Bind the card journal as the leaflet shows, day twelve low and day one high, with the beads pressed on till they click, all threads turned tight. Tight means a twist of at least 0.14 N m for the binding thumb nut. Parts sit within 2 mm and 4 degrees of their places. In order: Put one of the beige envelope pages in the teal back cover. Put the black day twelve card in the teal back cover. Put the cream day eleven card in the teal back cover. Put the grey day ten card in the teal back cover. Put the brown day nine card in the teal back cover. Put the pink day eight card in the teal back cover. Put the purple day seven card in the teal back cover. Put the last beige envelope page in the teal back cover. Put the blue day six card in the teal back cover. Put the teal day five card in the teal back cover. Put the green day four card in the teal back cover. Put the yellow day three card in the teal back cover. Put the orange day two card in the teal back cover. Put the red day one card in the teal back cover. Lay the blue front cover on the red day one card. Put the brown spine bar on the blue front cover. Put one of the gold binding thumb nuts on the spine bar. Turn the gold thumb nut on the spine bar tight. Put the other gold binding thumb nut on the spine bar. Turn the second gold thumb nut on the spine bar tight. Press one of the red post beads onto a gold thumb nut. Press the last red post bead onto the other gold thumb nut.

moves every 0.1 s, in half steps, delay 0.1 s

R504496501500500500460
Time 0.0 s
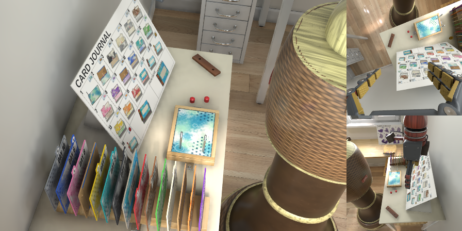C550 R506684517500600500458500409132e572541483

R509496482494508500460
R514494452484520500460
R525492418473532499500
R532488392466542497460
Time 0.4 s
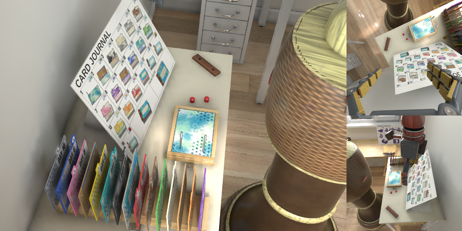C550 R508684508500599490446491416123e574539482

R536488377458550493460
R537486371455552491460
R535488373454550486460
R534486375454548484460
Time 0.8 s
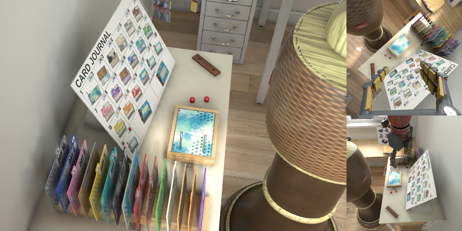C550 R515682481497593462420475446087e578537479

R531488386459542483463
R528488406465532483500
R519490441476520488500
R508494475487510495500
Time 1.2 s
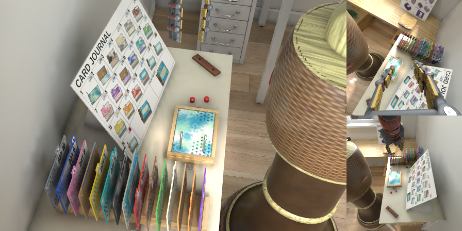C550 R519680462495582443407476472051e578538477

hold
hold
hold
hold
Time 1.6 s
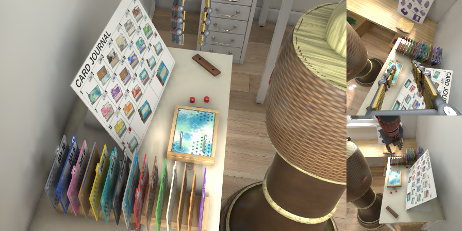C550 R519680461495581441407475474050e578538477

R506494500
R508494500
hold
hold
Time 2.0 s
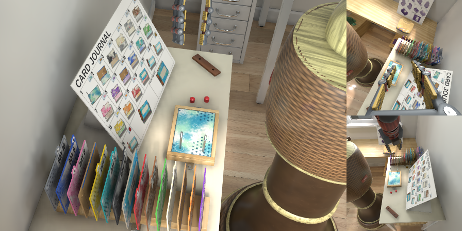C550 R520680461495581441407475474050e578538477

hold
hold
hold
hold
hold
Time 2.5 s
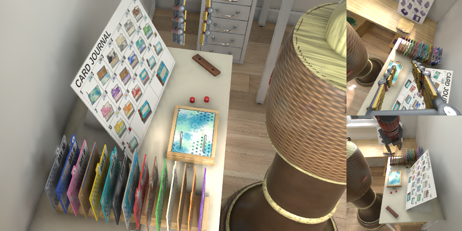C550 R520680461495581441407475474050e578538477

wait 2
R504504501e495510503
R504514501e495520503
R504526501e495532503
R502536500e493542504
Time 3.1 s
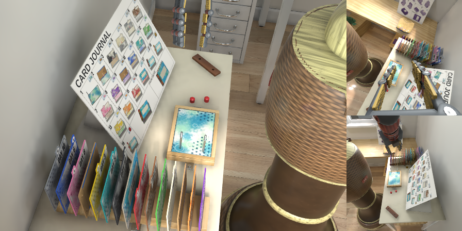C550 R520683461495581441407475474050e578541477

R502546500e488548505
R504548501e488550505
R503544503e493546504
R504538501e495544503
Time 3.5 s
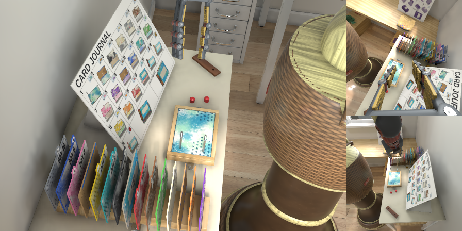C550 R520693461495581441407476474050e577551478

R504538501e495544503
R504536501e498544501
R502538500e496546501
R502540500e495546503
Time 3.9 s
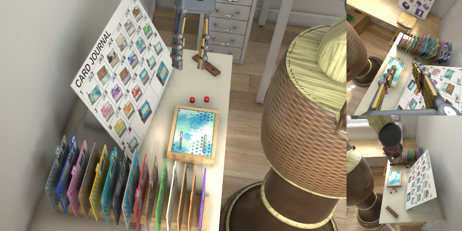C550 R520702461495581441407475474050e577559478

R502542500e493546504
R501538502e495544503
R501538502e495544503
R504536501e498542501
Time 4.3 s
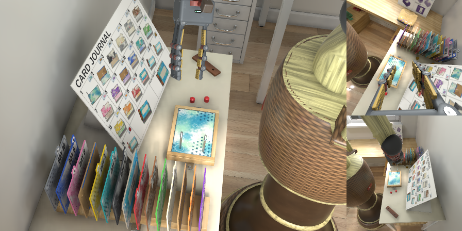C550 R520711461495581441407475474050e577568478

R504536501e498542501
R504536501e498542501
R504538501e495544503
R502538500e495542503
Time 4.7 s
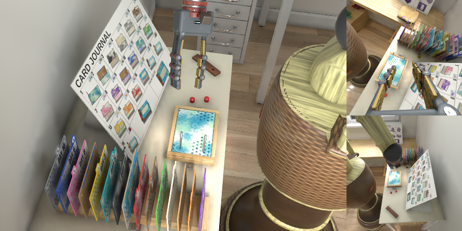C550 R520719461495581441407475474050e577577478

R502536500e495542503
R502536500e495542503
R504532501e498540501
R504524501e502536499
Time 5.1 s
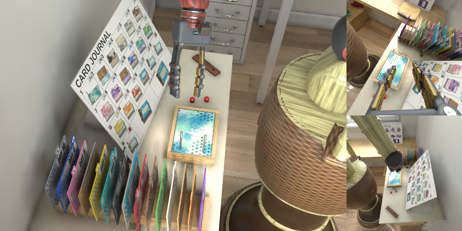C550 R520728461495581441407475474050e577585478

R502512500e504524499
R502504500
hold
hold
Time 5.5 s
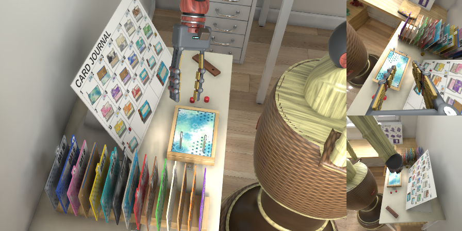C550 R520729461495581441407475474050e578588477

hold
hold
R504498476493506496462
R503500447485514492500
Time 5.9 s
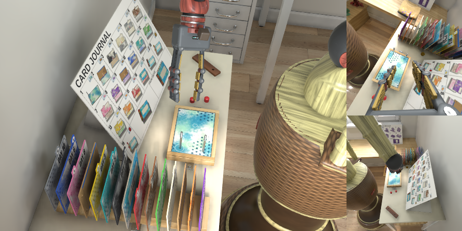C550 R520729460495580440406476476050e578588477

R505504417477520486500
R507506401470526480500
R507510392465528475500
R506510394462530472500
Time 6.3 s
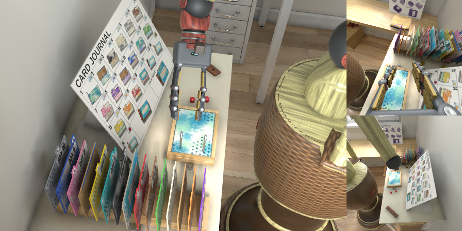C550 R520731440494568427401487495043e571592475

R506514403464526472500
R507518417467522475500
R505518439477516484500
R504516462486510490500
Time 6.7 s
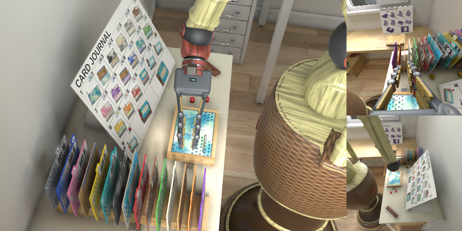C550 R521735422493552415401506511012e560601473

hold
R503500497
hold
hold
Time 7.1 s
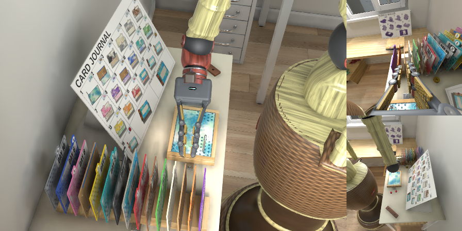C550 R521737420493550414401508513012e558603473

hold
hold
R502498500
hold
R502498500
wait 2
R499504487
R498512475
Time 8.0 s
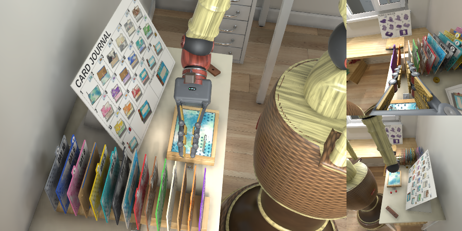C550 R520737420492550414401508513012e557603472

R499518465
R499518463
R501512471
R502506484
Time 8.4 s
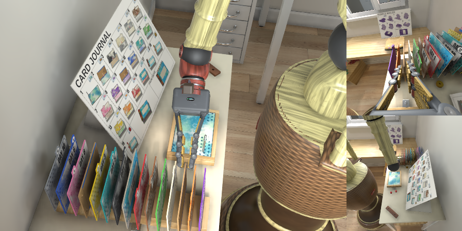C550 R519741412493550414401508513012e554607468

hold
hold
hold
R502498500500500500488
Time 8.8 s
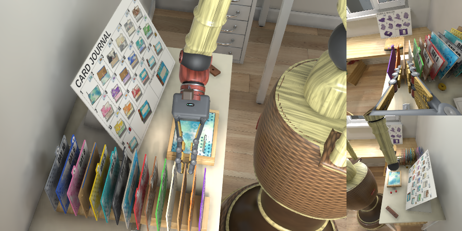C550 R519742411493550414401508513012e553607467

hold
hold
hold
hold
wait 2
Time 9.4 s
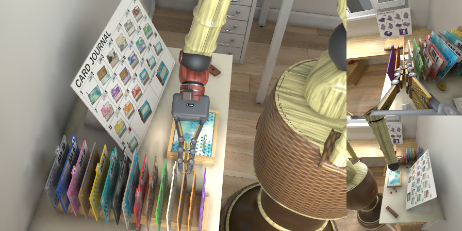C550 R519742411493550414401508513002e553607467

hold
hold
hold
R504494501
hold
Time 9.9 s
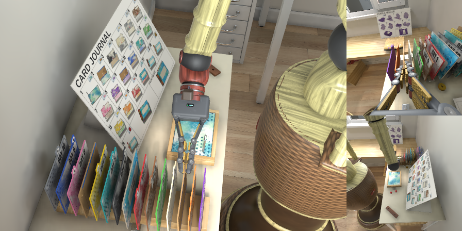C550 R519742411492550414401507513002e553607467

hold
hold
R503478511
R502460523500500502500
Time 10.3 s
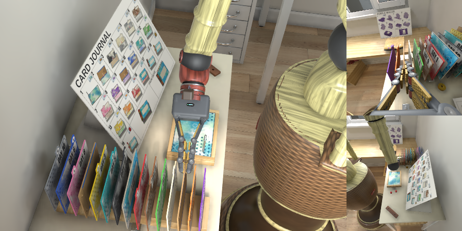C550 R519741412492550414401507513002e554606468

R505448547501500504500
R507452570501500504500
R513466596499500504500
R514480615
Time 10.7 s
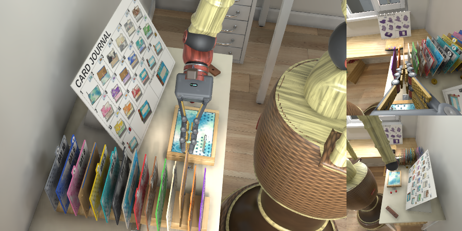C550 R521732425490550414401504514002e563599475

R516492622500498502500
R518498622
R523504621501498502500
R525508622503500503500
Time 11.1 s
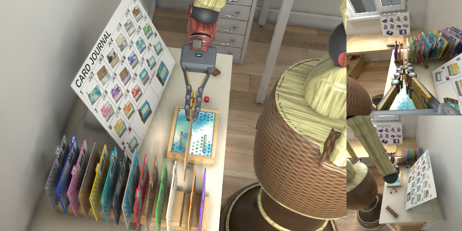C550 R525731451490550414401503513002e566600491

R526512618503500503500
R525516612503498503500
R520522590501498502500
R515526564
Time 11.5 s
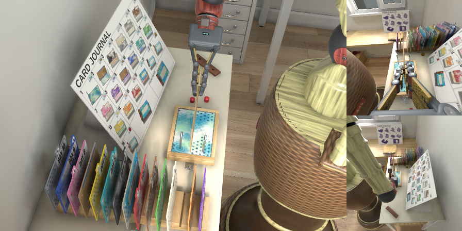C550 R530735474489551415401500513002e569604504

R509522531
R504518509502500500510
R500508500502500500507
hold
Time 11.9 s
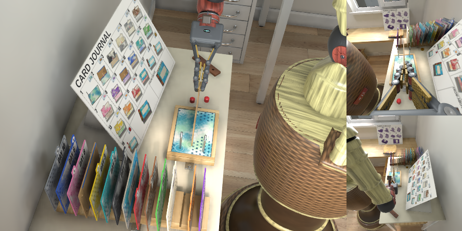C550 R531739478489551415401500513002e568608508

hold
hold
hold
R502500500498500501500
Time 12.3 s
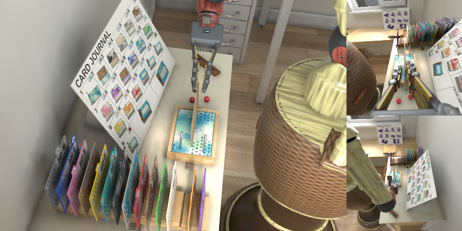C550 R530739478489551415401500513013e568608508

R502506500483500504500
R502516500466500504500
R501524502453500507500
R501526504447500507500
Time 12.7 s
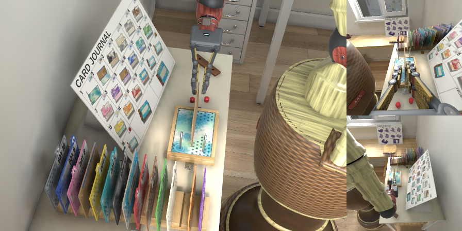C550 R530742479488532406401500513013e563621519

R503522503451500506500
R504518499462502505500
R505510497474502504500
R503504497485500502487
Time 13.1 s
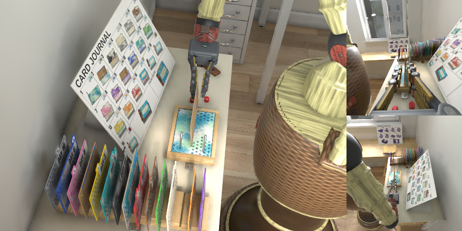C550 R531746480487504401401500513013e557642529

hold
hold
hold
hold
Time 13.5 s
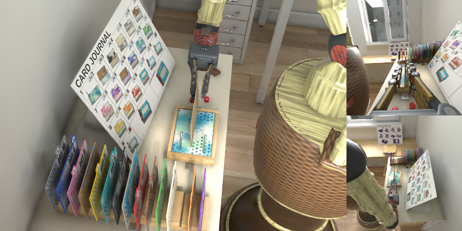C550 R531747480487501401401500513012e556644530

hold
hold
hold
hold
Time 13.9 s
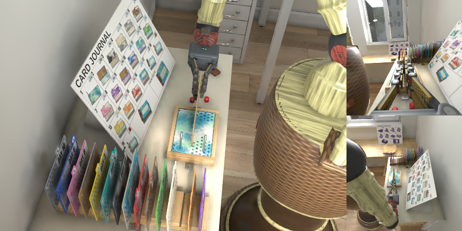C550 R531747480487501401401500513002e556644530

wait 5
R499498496
hold
hold
hold
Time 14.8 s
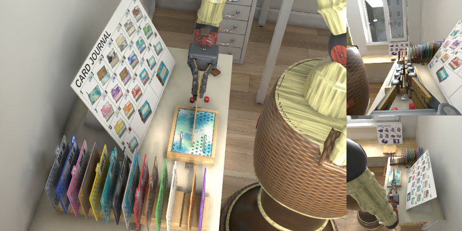C550 R530747480487501401401500513002e556644529

R500490498499502487500
R500480498499502471500
R499474498499502446500
R497474497496502427500
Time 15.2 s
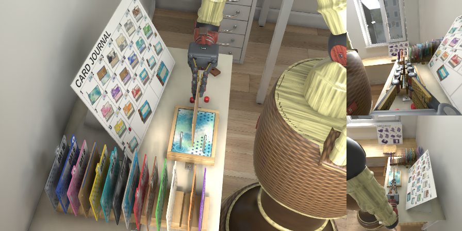C550 R530744479487503401402514514002e557640529

R495476497495504414500
R495478497496506410500
R496478499497508408500
R496476499497508408500
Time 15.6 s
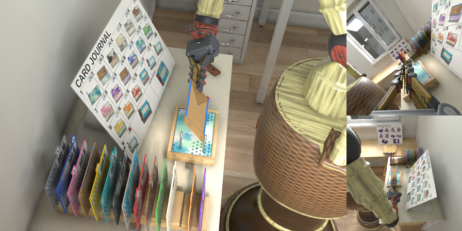C550 R529740479487508401429569515002e557633527

R494476499496510410500
R495480495497510415500
R495486488497510431500
R497492481498508452500
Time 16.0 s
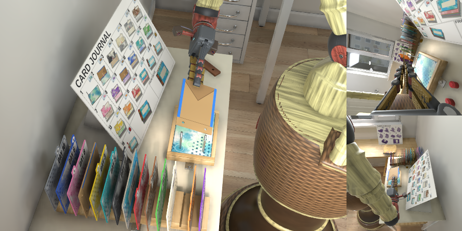C550 R528736479487514402485598516002e557626524

R498498477499504473500
R500502477
R500502484
hold
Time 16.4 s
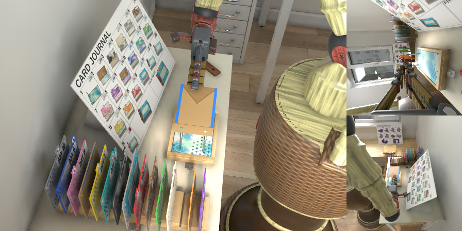C550 R527736474487515402502599515002e556625522

hold
hold
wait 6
R502500500
R504504501
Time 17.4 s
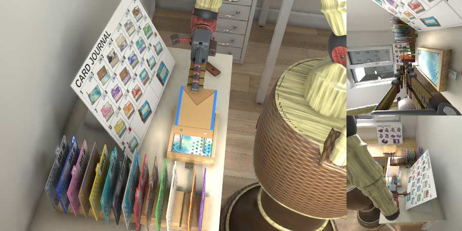C550 R527737474487515402502599515002e556626522

R506512501
R504516501
R502518500
R502516500
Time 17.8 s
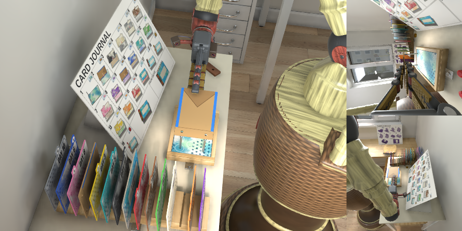C550 R527740474487515402501599515002e555629523

R502510499
hold
hold
hold
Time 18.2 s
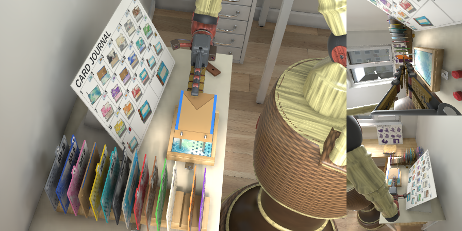C550 R527742475487515402502599515002e555630524

R502516499
R502538499
R500554498
R500556498
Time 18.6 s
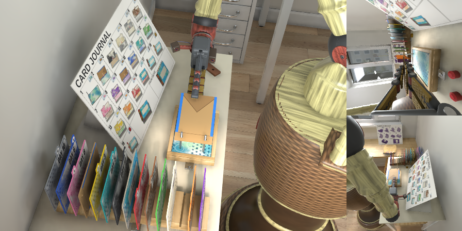C550 R527747474487515402501599515002e552637526

R502544499
R503528497502502500510
R502512499502502500507
hold
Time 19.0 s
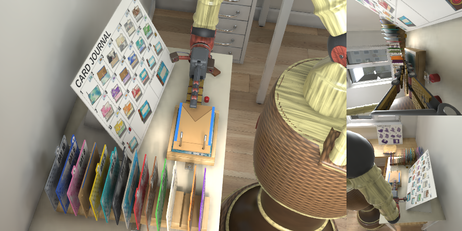C550 R527756474487515402501599515002e551643528

hold
hold
hold
hold
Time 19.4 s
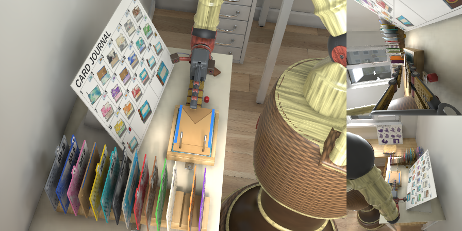C550 R527756474486515402502599515013e551643528

hold
R503498511
R506498526
R506496541
R504492542501498502500
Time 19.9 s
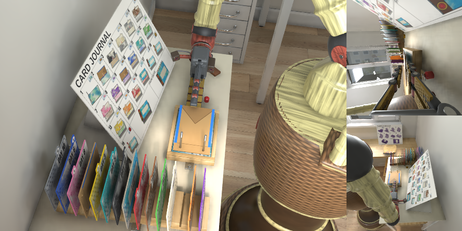C550 R528756479486515402502599515013e553644531

R490480514507496514500
R473466477511492530500
R454448445517488546500
R443436434522486557500
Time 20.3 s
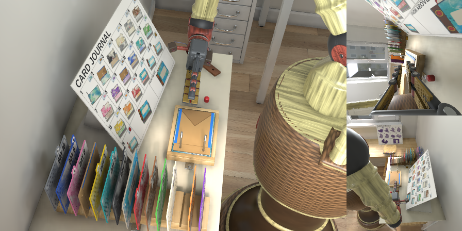C550 R523750477488520403482596522013e551636524

R437430430523484562500
R438432428522480559500
R437438424521480557500
R436444420521480555500
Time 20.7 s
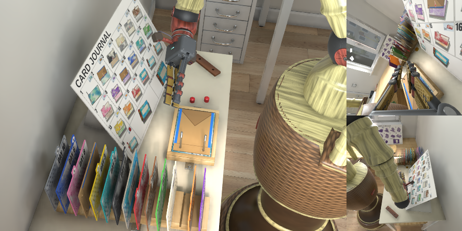C550 R509737462490532406441574531013e550618505

R435454415519478554500
R433462415518478552500
R434472413518476552500
R434482411519474554500
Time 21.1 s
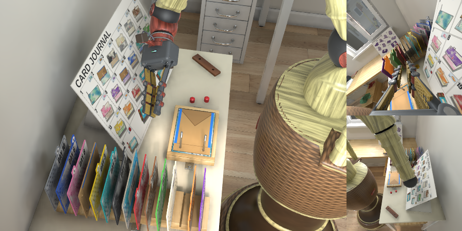C550 R495729444492541409413542527013e549609487

R442494413518474550500
R450502421516476543500
R465508442510484532500
R480508464505492520500
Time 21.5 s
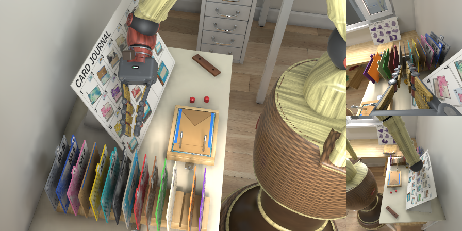C550 R484729427493549413402511514013e546608475

R496506484
hold
R504498501500500500500
R502496500
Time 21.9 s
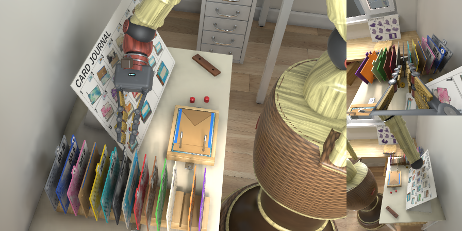C550 R483731425492550413401508513013e545609473

hold
hold
hold
R503496503
R503496505
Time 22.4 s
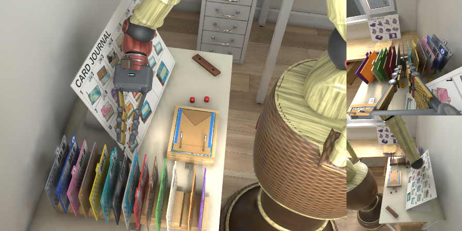C550 R483731425493550414401508513013e545609473

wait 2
R504496501
hold
R504500493
R505508481
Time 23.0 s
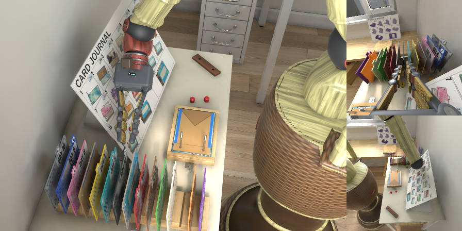C550 R483731425493550414401508513013e545609473

R504514468
R502518461
R500516467
R502510478
